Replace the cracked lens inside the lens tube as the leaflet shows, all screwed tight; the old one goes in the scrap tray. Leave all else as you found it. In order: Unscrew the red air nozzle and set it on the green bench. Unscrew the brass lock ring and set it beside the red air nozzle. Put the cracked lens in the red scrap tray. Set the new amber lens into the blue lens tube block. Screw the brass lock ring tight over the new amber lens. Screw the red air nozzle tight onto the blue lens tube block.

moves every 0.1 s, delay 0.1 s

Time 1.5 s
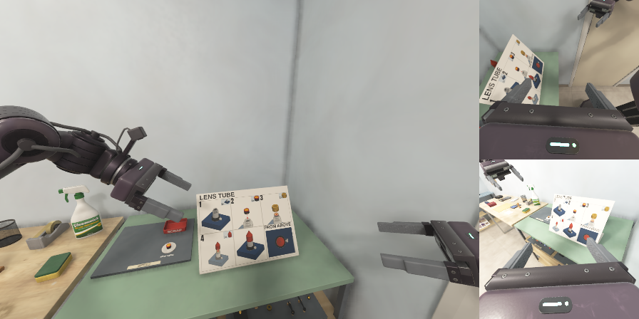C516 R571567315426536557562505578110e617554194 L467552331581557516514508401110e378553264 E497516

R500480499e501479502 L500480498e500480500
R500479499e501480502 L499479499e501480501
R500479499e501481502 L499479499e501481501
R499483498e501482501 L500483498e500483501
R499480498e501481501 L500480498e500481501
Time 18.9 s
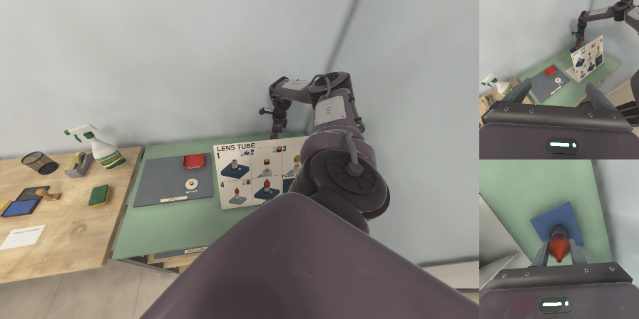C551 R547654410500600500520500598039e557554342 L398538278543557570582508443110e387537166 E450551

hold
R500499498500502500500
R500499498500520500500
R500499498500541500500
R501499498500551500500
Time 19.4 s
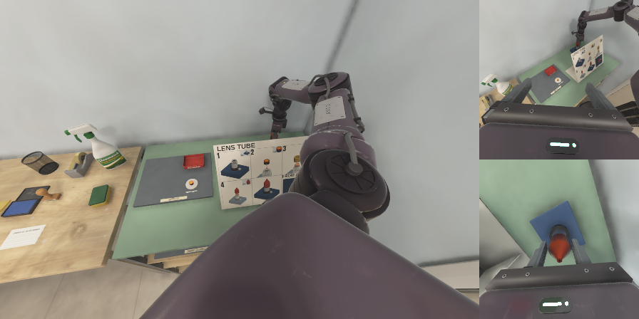C551 R546654410500600500532500595049e557554342 L398538278543557570582508443110e386537166 E450551

R500499498500554500500
R500498499500554500500
R500498499501554500500
R499499498501554500500
R500499498500553500500
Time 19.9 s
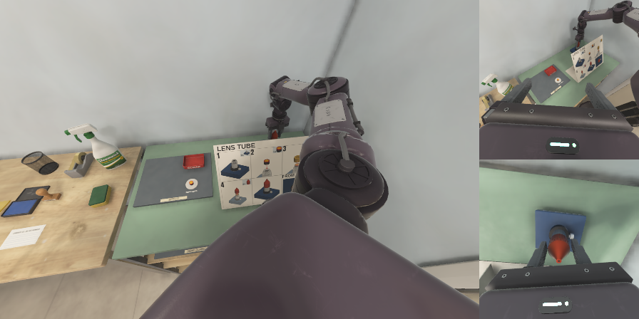C551 R547654411500600500598500522049e557557342 L398538278543557570582507443110e387537166 E450551

R501499498500554500500
R500499498500554500500
R500498498500554500500
R500498498500553500500
R500499497500553500500
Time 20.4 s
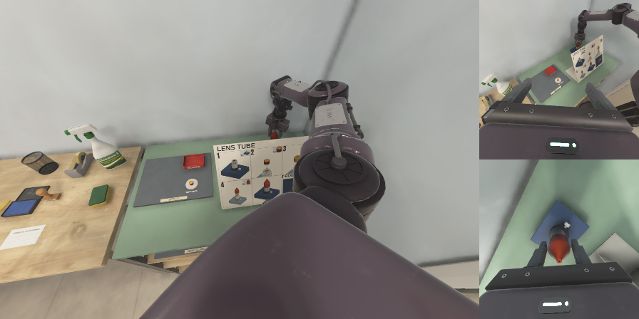C551 R547654411500600500568500427049e557559342 L398538278543557570582508443110e386537166 E450551

R500499498500554500500
R500499498500554500500
R500499498500554500500
R500499498500554500500e496501501
R500499498500553500500
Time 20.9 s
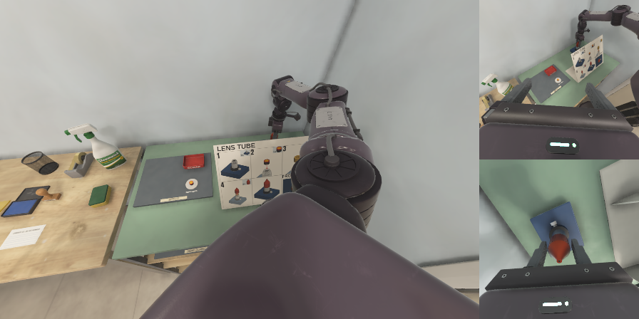C551 R547654411500600500471500404049e557561341 L398538278543557570582508443110e386537166 E450551

R500498498500553500500
R500498497500554500500
R500498498500554500500
R501499498500554500500
R500499498500554500500
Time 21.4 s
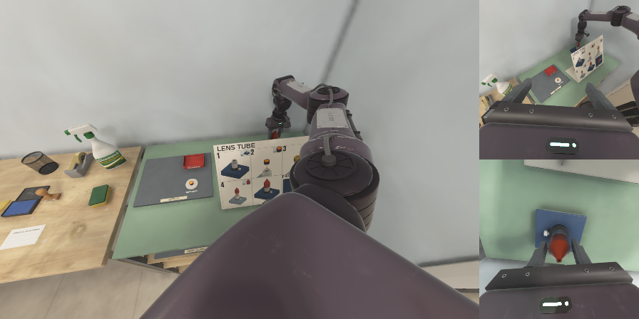C551 R547654411500600500403500476049e557562341 L398538278543557570582508443110e386537166 E450551

R500499498500552500500
R500499497500535500500
R500499497500513500500
R500498498
hold
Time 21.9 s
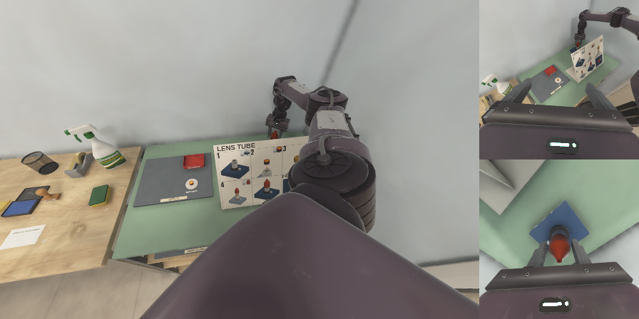C551 R547654411500600500412500547049e557564341 L398538278543557570582508443110e386537166 E450551

hold
hold
R500499498500500500460
R500499498500500500460
R500499498501500500460
hold
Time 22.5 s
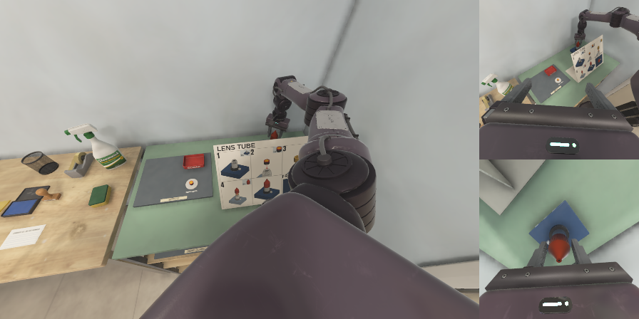C551 R546654411500600500412500547042e557564341 L398538278543557570582508443110e387537166 E450551

R500498498500500500490
R500498498500500500490
R500498498500491500490
R500498498500470500500
R500498498501453500500
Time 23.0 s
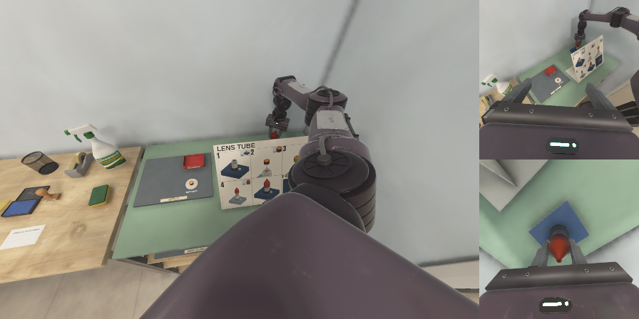C551 R546654411500600500407500536039e557564341 L398538278543557570582508443110e386537166 E450551

R500498498501447500500
R500498498500446500500e495496502
R500498498500446500500
R500498498500447500500
R500498498500447500500
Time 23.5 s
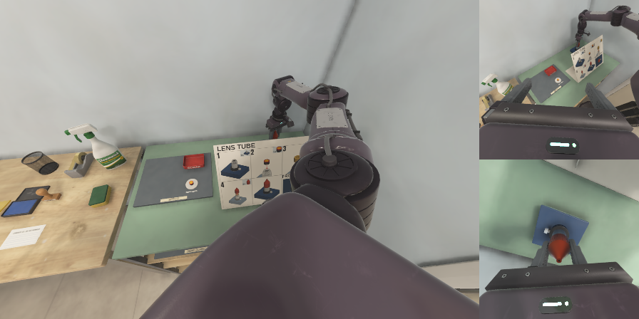C551 R546654411500600500420500439039e557562341 L398538278543557570582508443110e387537166 E450551

R500498498500446500500
R500498498500446500500
R501498498500446500500
R501498498500446500500
R501498498500446500500
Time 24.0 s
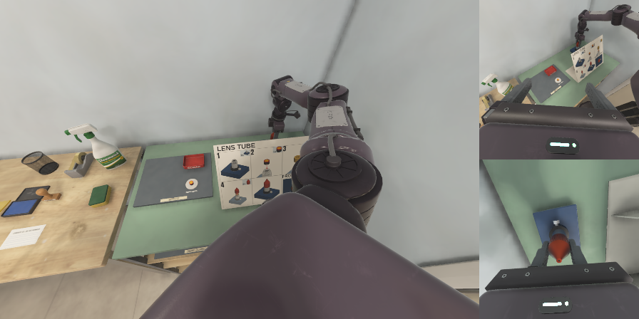C551 R546654411500600500512500401039e557561341 L398538278543557570582508443110e387537166 E450551

R501498498500446500500e496494502
R500498498500447500500
R500498498500446500500
R500498499500446500500
R500498499500446500500
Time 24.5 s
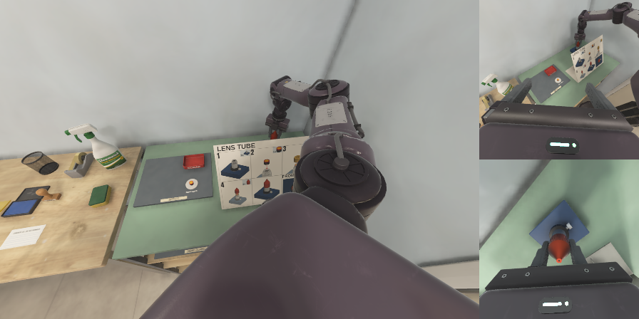C551 R546654411500600500592500460039e557558342 L398538278543557570582508443110e386538166 E450551

R500498499500446500500
R500498499500446500500
R500498499500447500500
R500498499500447500500
R500498499500446500500
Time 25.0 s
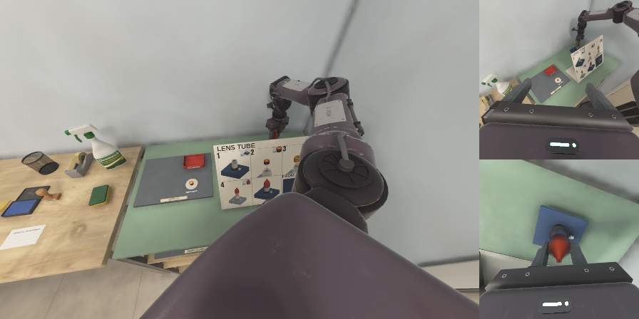C551 R547654411500600500581500558039e557557342 L398538278543557570582508443110e386538166 E450551

R500498499500446500500
R500498498500454500500
R500498498500476500500
hold
R500498498500499500500
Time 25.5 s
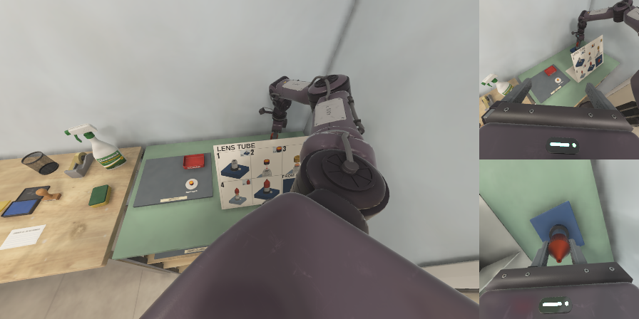C551 R547654410500600500521500598039e557555342 L398538278543557570582508443110e386537166 E450551

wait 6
R500497498500500500510
hold
hold
hold
hold
hold
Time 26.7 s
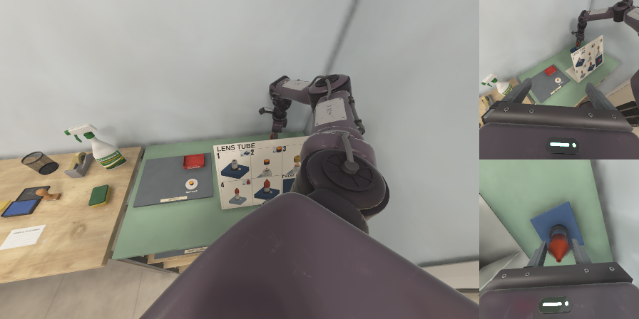C551 R546654411500600500521500598049e557555342 L398538278543557570582508443110e386538166 E450551

R501499498500509500500
R501500498500530500500
R500499498500547500500e496501501
R500499498500553500500
R499498499500554500500
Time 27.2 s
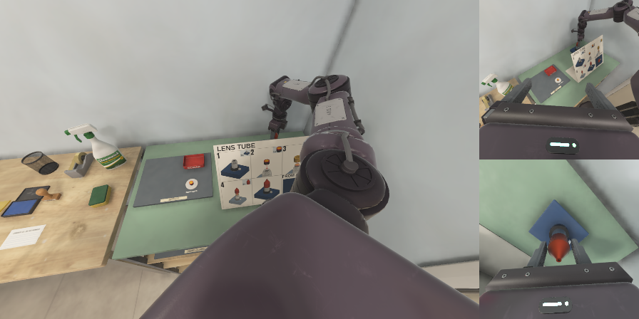C551 R547654410500600500566500575049e557555342 L398538278543557570582507443110e386537166 E450551

R500499498500554500500
R500499498500553500500
R501498498501553500500
R500498498501554500500
R501499498500554500500
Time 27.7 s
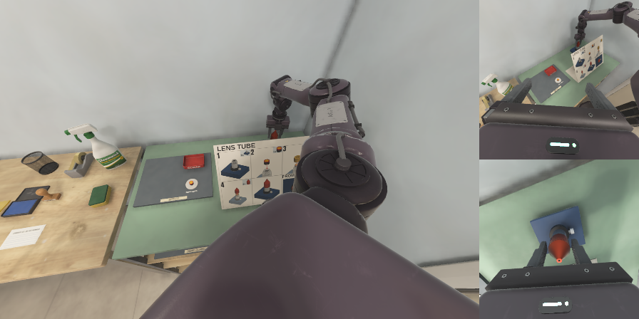C551 R547654411500600500598500481049e558557341 L398538278543557570582507443110e387537166 E450551

R501499498499554500500
R500499498500554500500
R499499498500553500500
R500498498500554500500
R500498498500554500500e496501501
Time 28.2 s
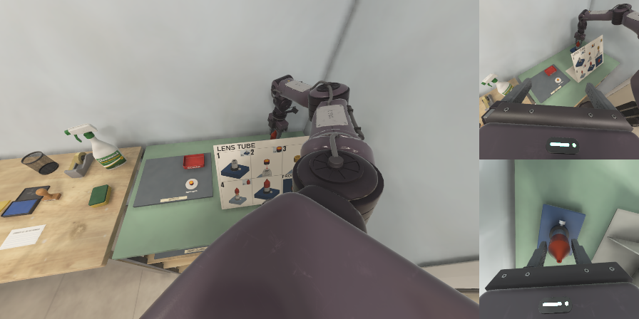C551 R547654411500600500533500406049e558560341 L398538278543557570582507443110e387537166 E450551

R501499497500554500500
R500499498500553500500
R500499498500553500500
R499499498500554500500
R500499498500554500500
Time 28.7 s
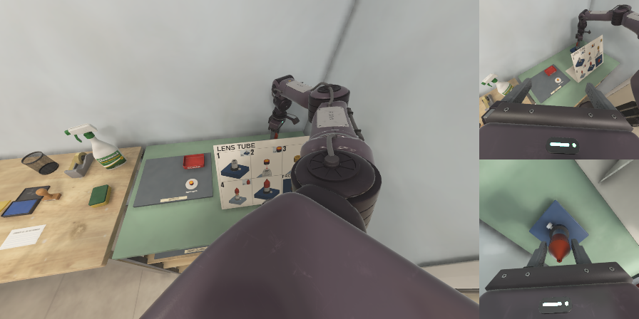C551 R547654411500600500436500424049e558561341 L398538278543557570582508443110e386538166 E450551

R500499498500554500500
R501498497500554500500
R500498497500553500500
R500499498500553500500
R500499498500545500500
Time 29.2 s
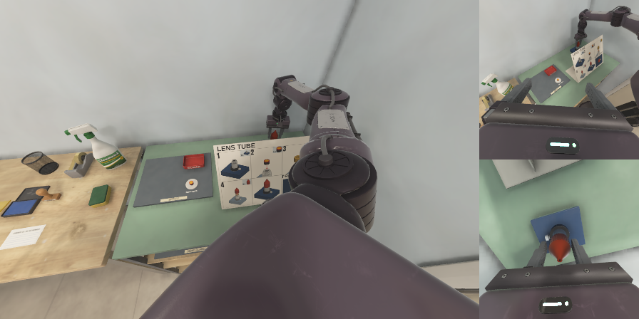C551 R547654411500600500401500517049e558563341 L398538278543557570582508443110e386537166 E450551

R500499498500524500500
hold
hold
R501498498500500500460
R501498498500500500460
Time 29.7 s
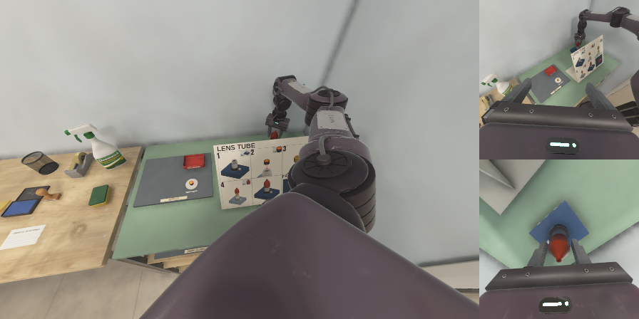C551 R547654411500600500412500547049e557564341 L398538278543557570582508443110e386537166 E450551

R500499498501500500460
hold
hold
R500498497500500500490
R500498497500498500490
